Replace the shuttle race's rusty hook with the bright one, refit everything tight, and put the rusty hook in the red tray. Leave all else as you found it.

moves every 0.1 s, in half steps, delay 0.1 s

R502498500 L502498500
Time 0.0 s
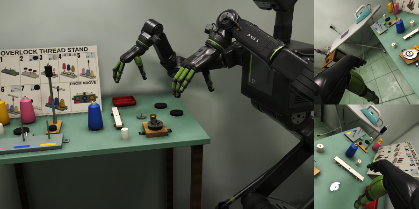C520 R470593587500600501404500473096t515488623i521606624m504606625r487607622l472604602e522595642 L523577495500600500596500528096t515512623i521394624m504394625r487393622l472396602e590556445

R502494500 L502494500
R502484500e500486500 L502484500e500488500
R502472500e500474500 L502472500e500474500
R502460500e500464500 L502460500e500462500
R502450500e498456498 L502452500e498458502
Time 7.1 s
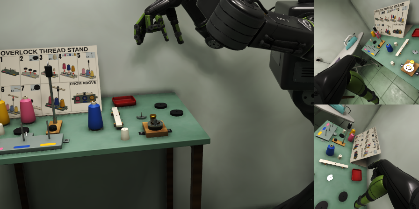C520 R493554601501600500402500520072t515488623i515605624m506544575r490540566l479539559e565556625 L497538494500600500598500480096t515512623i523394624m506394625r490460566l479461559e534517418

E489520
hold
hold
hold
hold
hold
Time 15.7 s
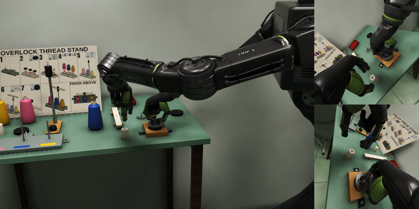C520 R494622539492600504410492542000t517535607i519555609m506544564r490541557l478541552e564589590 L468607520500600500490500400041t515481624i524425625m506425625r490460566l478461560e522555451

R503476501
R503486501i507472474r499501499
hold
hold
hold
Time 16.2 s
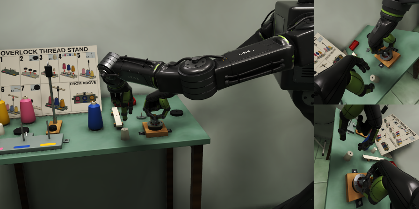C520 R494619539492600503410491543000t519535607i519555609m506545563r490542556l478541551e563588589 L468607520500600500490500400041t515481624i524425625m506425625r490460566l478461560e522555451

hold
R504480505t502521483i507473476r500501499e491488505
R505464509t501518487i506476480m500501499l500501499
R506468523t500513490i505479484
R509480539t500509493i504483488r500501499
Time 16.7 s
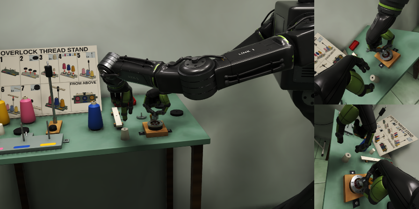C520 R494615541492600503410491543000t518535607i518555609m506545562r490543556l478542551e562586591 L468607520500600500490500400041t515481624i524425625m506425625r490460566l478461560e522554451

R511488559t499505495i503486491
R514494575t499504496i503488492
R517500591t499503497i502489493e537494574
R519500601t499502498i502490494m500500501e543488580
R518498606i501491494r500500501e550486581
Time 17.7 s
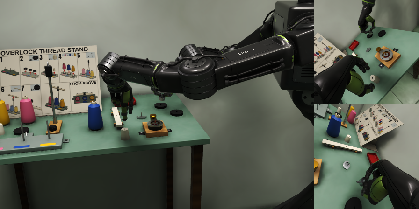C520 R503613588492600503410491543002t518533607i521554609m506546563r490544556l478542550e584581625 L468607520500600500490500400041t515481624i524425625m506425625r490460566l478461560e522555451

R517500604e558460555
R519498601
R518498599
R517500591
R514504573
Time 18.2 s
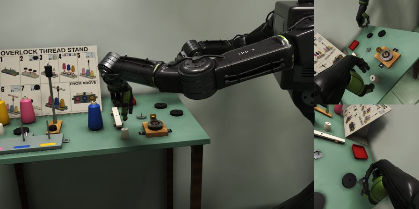C520 R507614616492600503410492543002t518533607i521554609m506546563r490544556l478542550e600571639 L468607520500600500490500400041t515481624i524425625m506425625r490460566l478461560e522555451

R511510553
R507518534
R505522522
R504528511
R504530505
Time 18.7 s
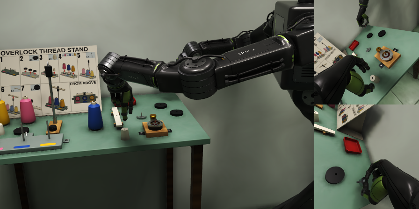C520 R509619628492600503410492543002t518533607i521554609m506546563r490544556l478542550e607567643 L468607520500600500490500400041t515481624i524425625m506425625r490460566l478461560e522555451

R503532501
R502534499
R501534497
R501530497
R501516497501502502500
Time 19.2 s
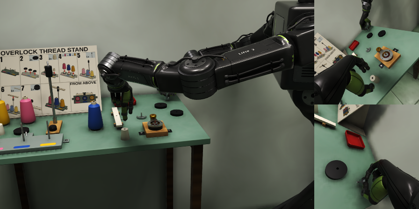C520 R509628629493600504410492542002t518533607i521554609m506546563r490544556l478542550e607570641 L468607520500600500490500400041t515481624i524425625m506425625r490460566l478461560e522555451

Rt501502499i500493496
hold
hold
Rt500501499i500495497 L518498517500478500500t500496500i500504500m500504500
Ri500498499 L535500535498456501500t501486498i499506500m500506499r500500499l500500499
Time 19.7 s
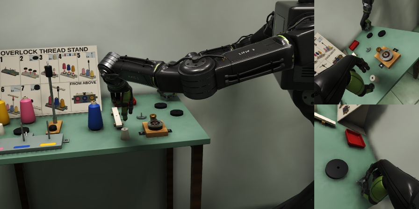C520 R509630629492600504410491543002t518533607i520554609m506546563r490544556l478542550e608571640 L468607521500600500492500400041t515481624i524425625m506425625r490460566l478461560e522555451

Rt500499500i500501500 L544500544498446501500t500497500i500503500m500503500r500500501l501500500e506496467
Rt500496500i501503500 L545500548500442500500t501484496i499508498m500507498r500500499l501500499e501486479
Rt499494500i500505499 L548498551501440497500t499505501i500499500m500499501r500500501l500500501e500494494
Rt498487500i499516499m500499505r500498503l500500503 L549498553501438497500i500498501e502522514
Rt499487500i498513499m500499506r500499503l500499504 L550498555500436500500t499509502e507548534
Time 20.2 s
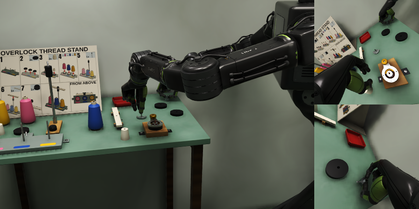C520 R509630629492600504410491543009t518528606i520559608m506546563r490544556l478542550e607571640 L480607534500600499542499409025t515471623i523431625m506431625r490460566l479461560e523553444

Rt499489500i498507499m500500506r500499505l501497506 L547498554501434502500m500499500e509556552
R501490497t500499500i498501500m500500506r500499503l501499503 L542500551501430502500l501500500e507548565
R501482497t500506500m500499505r500497504l501498504e496488506 L538506546500430500500
R502472499t501507500m500499504r500498504 L529520530500456500500
R502466499l501499503 L518530517501484502500
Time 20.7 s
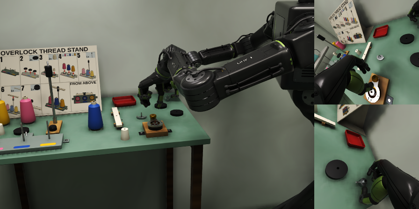C520 R509628629492600504410491543021t517521607i518570608m506544573r490540563l479539557e607570641 L492608549500600500586500449033t515477625i523429626m506429625r490460567l479461560e524565458

R501464497r500500502l500500502 L508524504
R501464496t500501500
R501472497r500500501
R501482497 L502498499
R502488499
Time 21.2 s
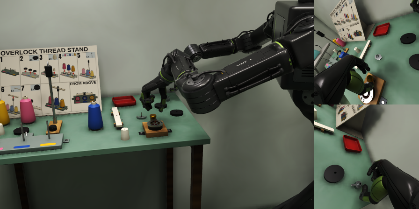C520 R509620629492600504410491543017t517525607i518570608m506544574r490540566l478539560e607567643 L493612550500600500587500451033t515477625i523429626m506429625r490460567l479461560e526568462

hold
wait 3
R501498497
R500498494 L501498496
hold
hold
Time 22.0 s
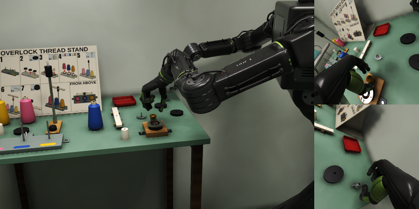C520 R509619629492600504410491543017t517525607i518570608m506544574r490540566l478539560e607567643 L493612550500600500587500451033t515477625i523429626m506429625r490460567l479461560e526568462

hold
L497512491
L491524486
L492526488
L498520494
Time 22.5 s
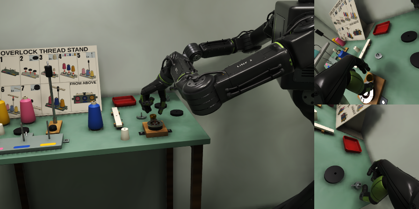C520 R509619628492600504410491543017t517525607i518570608m506544574r490540566l478539560e607567643 L492615549500600500587500451033t515477625i523429626m506429625r490460567l479461560e526569460

L501512497
hold
hold
hold
Lt500494500i500506500m500505500
hold
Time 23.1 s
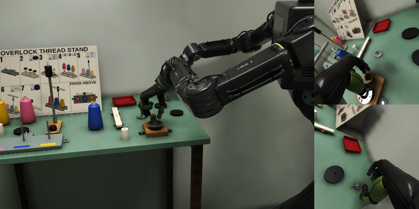C520 R509619628492600504410491543017t517525607i518570608m506544574r490540566l478539560e607567643 L491618548500600500587500451033t515477625i523429626m506429625r490460567l479461560e527571460

Lt500494500i500507500m500505500
Lt500495500i500507500m500505500
Lt500495500i500507500m500505500
Lt500500499i500502499m500502500
L503498497t501491497i499506498m500503498r500500499l500500499
Lt502482494i498510496m500507496r500500497l500500497
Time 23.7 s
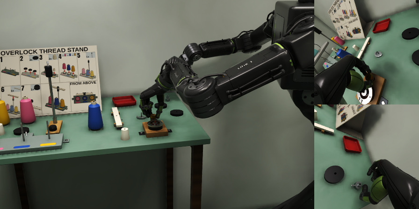C520 R509619628492600504410491543017t517525607i518570608m506544574r490540566l478539560e607567643 L491618548499600500587500451019t515471625i524437626m506436626r490460567l479461560e527571460

Lt503476492i498513495m500510495
Lr500500497l501500497
Lr500500497l501499497
Lt503479492m499510496r500500497
Lt502485495i498509497m499507497r500500497l500500498
Lr500500497l500500498
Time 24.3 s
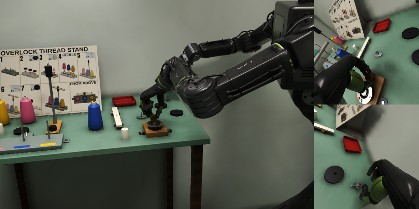C520 R509619628492600504410491543017t517525607i518570608m506544574r490540566l478539560e607567643 L491618548500600500587500451016t515468624i524438625m506437625r490460561l479460555e527571460

Li498510497l500500498
L501496497500482500500r500499497l500499498
L499496498500450500500
L499496498500428500500e507512559
L499496498500420500500m500507498r500499499l500499499
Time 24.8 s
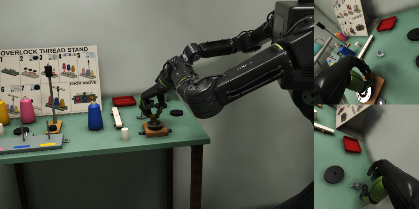C520 R509619628492600504410491543017t517525607i518570608m506544574r490540566l478539560e607567643 L491618548500600500594500466017t515469624i524438626m506437625r490459557l479459552e528572464

L499496498500420500500
L499496498500420500500
L501496496500438500500t502483495r499498499
L501496496498470501500
Lt502484495i498509497
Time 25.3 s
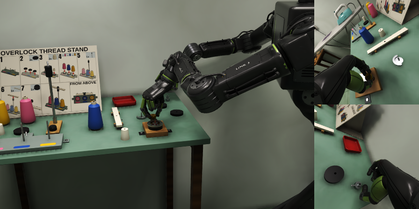C520 R509619628492600504410491543017t517525607i518570608m506544574r490540566l478539560e607567643 L491618548500600500594500534017t515470624i524438625m506437625r490458556l478458551e532575482

hold
Lt502481494i498510497m500507497
L501498497500484500500t503478492i498512496m500508496e495480516
L504498499500452500500t503477492e492458545
L504498501500428500500e497446568
